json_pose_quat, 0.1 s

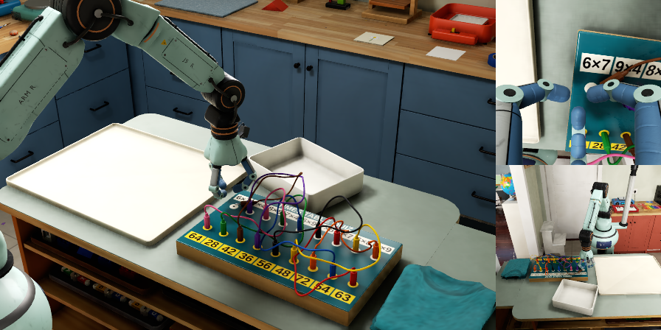R 479 -197 870, 1 0 -100, -39 -92 0, 23, tips 0 -19 133, 17 10 132, -16 10 133. Base. Camera -552 -984 1669, 71 50 -49, 57 -82 -2
{"arm": {"position": [0.479, -0.197, 0.870], "rotation": [0.000, -0.980, 0.198, -0.003], "gripper": 0.023, "thumb": [0.000, -0.019, 0.133], "index": [0.017, 0.010, 0.132], "middle": [-0.016, 0.010, 0.133]}, "base": [0.000, 0.000, 0.000]}

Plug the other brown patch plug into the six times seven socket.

{"arm": {"position": [0.482, -0.181, 0.885], "rotation": [0.003, -0.987, 0.159, 0.003], "gripper": 0.024, "thumb": [0.000, -0.020, 0.133], "middle": [-0.017, 0.010, 0.133]}}
